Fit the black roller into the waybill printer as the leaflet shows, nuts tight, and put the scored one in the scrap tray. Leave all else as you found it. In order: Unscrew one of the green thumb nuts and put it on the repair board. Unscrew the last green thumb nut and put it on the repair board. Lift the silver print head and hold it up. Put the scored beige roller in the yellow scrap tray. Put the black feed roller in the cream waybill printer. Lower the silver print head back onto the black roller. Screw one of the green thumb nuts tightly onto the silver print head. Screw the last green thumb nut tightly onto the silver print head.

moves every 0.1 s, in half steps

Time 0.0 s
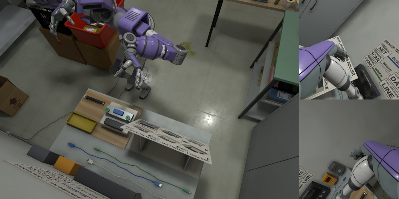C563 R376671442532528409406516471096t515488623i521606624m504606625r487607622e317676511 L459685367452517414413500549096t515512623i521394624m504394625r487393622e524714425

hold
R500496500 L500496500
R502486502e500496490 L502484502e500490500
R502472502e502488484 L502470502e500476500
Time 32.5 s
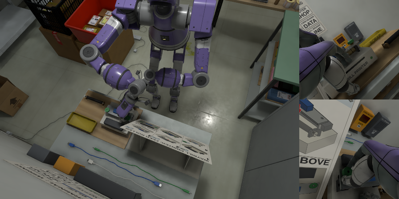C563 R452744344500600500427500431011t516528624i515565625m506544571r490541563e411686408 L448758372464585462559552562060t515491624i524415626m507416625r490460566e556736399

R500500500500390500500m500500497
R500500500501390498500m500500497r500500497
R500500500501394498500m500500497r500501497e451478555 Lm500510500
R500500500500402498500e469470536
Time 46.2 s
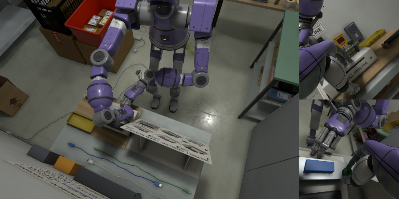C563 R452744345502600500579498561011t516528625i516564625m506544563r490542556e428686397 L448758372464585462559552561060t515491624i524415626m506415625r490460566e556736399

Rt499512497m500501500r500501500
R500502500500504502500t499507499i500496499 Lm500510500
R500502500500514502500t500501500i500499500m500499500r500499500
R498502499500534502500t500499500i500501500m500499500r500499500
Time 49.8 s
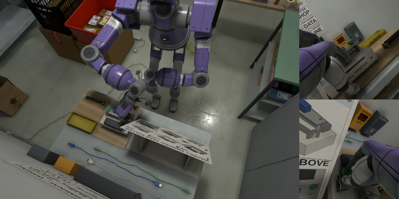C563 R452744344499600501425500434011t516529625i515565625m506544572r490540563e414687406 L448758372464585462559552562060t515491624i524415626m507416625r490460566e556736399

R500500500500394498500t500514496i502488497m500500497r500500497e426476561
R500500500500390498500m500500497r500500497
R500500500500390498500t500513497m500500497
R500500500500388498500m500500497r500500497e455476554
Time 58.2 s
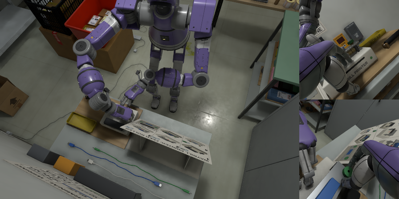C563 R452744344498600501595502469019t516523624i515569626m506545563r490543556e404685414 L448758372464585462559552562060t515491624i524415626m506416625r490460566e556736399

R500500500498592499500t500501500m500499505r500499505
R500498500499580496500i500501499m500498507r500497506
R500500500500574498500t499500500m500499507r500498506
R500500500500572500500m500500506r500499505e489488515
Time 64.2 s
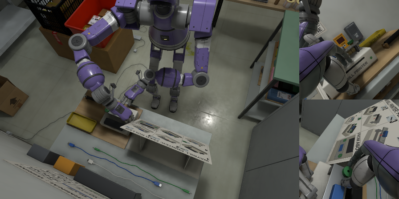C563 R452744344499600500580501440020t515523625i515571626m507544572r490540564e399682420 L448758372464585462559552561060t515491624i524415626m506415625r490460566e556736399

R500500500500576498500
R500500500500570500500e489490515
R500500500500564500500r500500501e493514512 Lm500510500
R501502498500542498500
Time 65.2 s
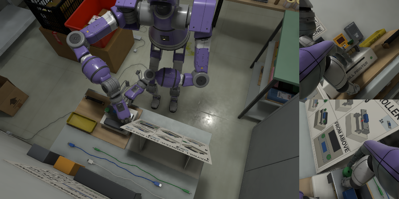C563 R452744344500600500540500408015t515525625i516567626m507543574r490540566e396680423 L448758372464585462559552562060t515491624i524415626m506416625r490460566e556736399

R498500500500496500500t500505500i500493500
R498500499500494500500t500502499i500496499
R498500499500486500500t500506498i501492497m500500499r500500499
R498500499500474500500t500510497i501488496m500500497r500500497
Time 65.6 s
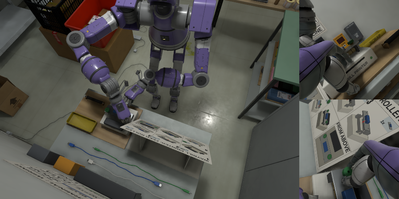C563 R452744345500600500545500411012t516527624i515565626m507543574r490540566e396680423 L448758372464585462559552562060t515491624i524415626m506416625r490460566e556736399

R498502500500454500500t500511497i502487496
R498500500500434500500m500500497r500500497
R500500498500424500500m500500497r500500497
R500500498500416500500m500500497e530540470
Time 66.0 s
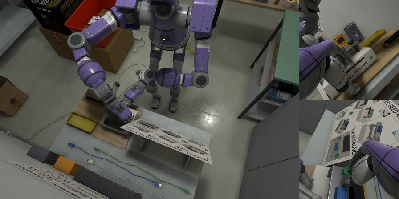C563 R452744344499600500579501438011t516529624i515565625m507543570r490540562e397682421 L448758372464585462559552562060t515491624i524415626m506416625r490460566e556736399

R500500498500408500500m500500497r500500497
R500502500500400500500
R500502500500396500500m500500497r500501497
R500500498502396500500
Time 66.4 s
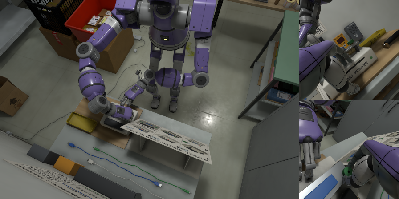C563 R452744345500600499600500506011t516528624i516565625m507544567r490540559e409688410 L448758372464585462559552562060t515491624i524415626m506416625r490460566e556736399

R500500498502400501500m500500497r500501498e600482421
R500496500500422502500
R500492498500452502500m500501498r500501498
R498494499500474502500
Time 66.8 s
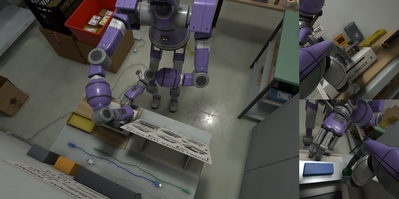C563 R452743345502600500581499559011t515528624i516564625m507544564r490541557e426686398 L448758372464585462559552562060t515491624i524415626m506415625r490460566e556736399

Rt500509498i501490497r500501499
Rt500505499i501493498
Rt499504499i500495499m500500501r500500501
R500500498500502502500m500500502r500500502
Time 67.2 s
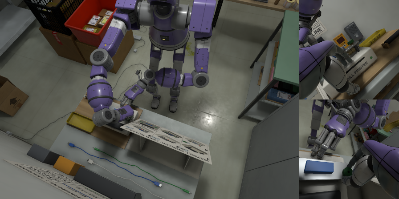C563 R452743345501600500579500562012t515527624i515564625m507544563r490542556e428685397 L448758372464585462559552562060t515491624i524415626m506415625r490460566e556736399

R500496498500508502500t500505499m500500503r500500503
R500490498500516500500
R498478500500526500500
R492470502500534500500
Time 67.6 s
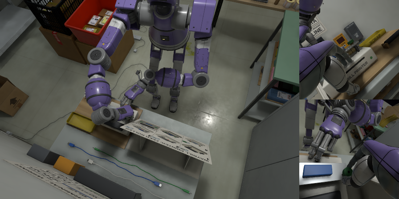C563 R452740344500600500585500552012t515527624i515565626m507544566r490542559e423685399 L448758372464585462559552562060t515491624i524415626m506416625r490460566e556736399

R468476512500536498500e435486540
R443488522500536498500i501494498r500499500
R427496530500536500500t500507499i501492498
R421500531500536500500t501505499i501494499
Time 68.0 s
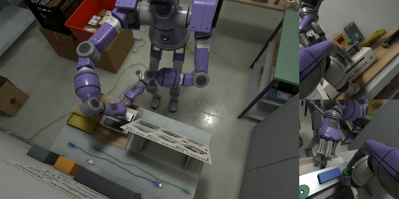C563 R442737348500600500596501528012t515527624i515564625m507544566r490542559e408683409 L448758372464585463559552562060t515491624i524415626m506416625r490460566e556736399

R417500532500538498500i501495499
R417502532501538498500e444496567
R417502532502536500500e452492565
R419500532500534500500e458494565
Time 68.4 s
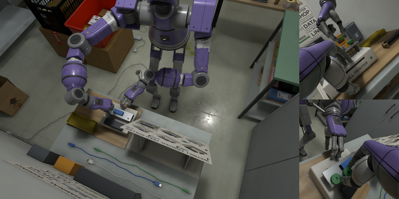C563 R424737355500600500600500499012t515527624i515564625m507544566r490541559e396682424 L448758372464585462559552562060t515491624i524415626m506416625r490460566e556736399

R421502531500536500500e464496564
R423508531500536500500
R429522529500536500500 Lm500509500
R434534526500536500500
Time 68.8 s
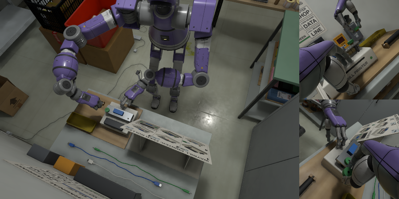C563 R407739362500600500596500472012t515527624i515564625m507544566r490541559e388682437 L448758372464585463559552562060t515491624i524415626m506416625r490460566e556736399

R442544522500536500500
R445552521500536500500
R445554521500536500500
R449552520500536500500t500507499i500494499
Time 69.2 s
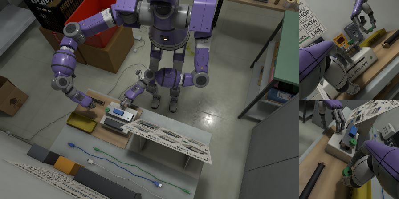C563 R395749367500600500585500448012t515527624i515564625m507544566r490541559e386685446 L448758372464585462559552562060t515491624i524415626m506415625r490460566e556736399

R451554520500538500500t500505499i500495499
R461552516500536500500t500506499e494504526
R475546508500532500500t500505499
R490536502499528502500
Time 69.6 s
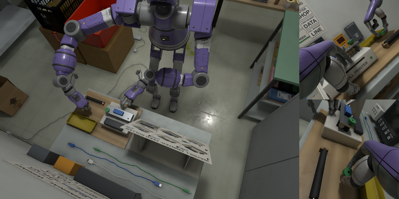C563 R387760370501600500568500427012t515528624i515565626m507544566r490541559e384687452 L448758372464585462559552562060t515491624i524415626m506415625r490460566e556736399

R500530500499518502500
R500524500500508500500
R500514498
R500506498
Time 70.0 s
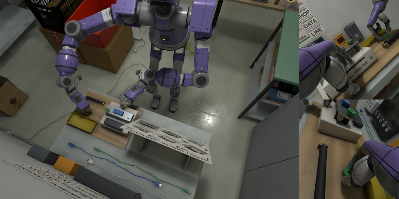C563 R387765370500600500562500421012t515528624i515565626m507544566r490541559e385688453 L448758372464585462559552562060t515491624i524415626m506415625r490460566e556736399

Lm500510500
hold
Rt501503499i501495499
Rt500501500i500498500 Lm500510499
Rt500499500i500501500
R500496500500508500500t500499500i500502500
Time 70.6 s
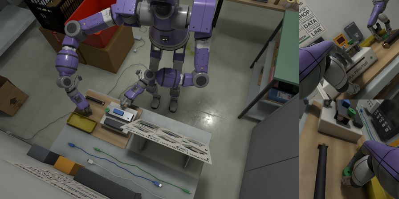C563 R387765370500600500562500421014t515526624i515565626m507544566r490541559e385688453 L448758372464585462559552562060t515491624i524415626m507416625r490460566e556736399

R500490500500518500500t500498500i500502500
R498484500500528500500t500498500i500503500
R498478500500534500500t500495500i500506500m500500501r500500501
R498470500493534497500i500506500m500499503r500499504
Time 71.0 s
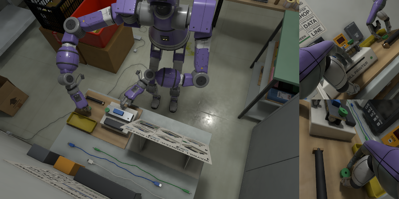C563 R387761370500600500546500411018t515524624i515569626m507544566r490541559e383685457 L448758372464585462559552562060t515491624i524415626m507416625r490460566e556736399

R500466500485532495500m500499504r500499505
R500460502478530495500m499500505r500499505
R501458504476528493500m499500505
R499458504474528494500r500500502
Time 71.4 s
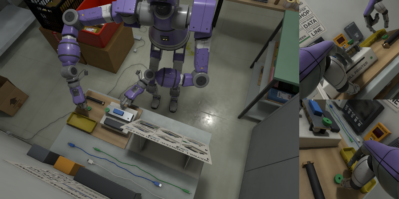C563 R387753370502599485524485404023t515521624i515573626m506544572r490540565e382681468 L448758372464585462559552562060t515491624i524415626m507416625r490460566e556736399

R500462502476526495500
R508470500483524496500m500500501 Lm499510500
R518478498489520496500i500499499
R519482495491518498500
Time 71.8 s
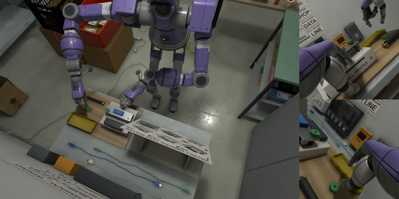C563 R388746370501596472506472404023t515521624i515573626m506543574r490540566e382678475 L448758372464585462559552562060t515491624i524415626m506416625r490460566e556736399

R525484494494520499500
R537482491496526499500 Lm500510499
R546480485494532501500
R551478482494534501500
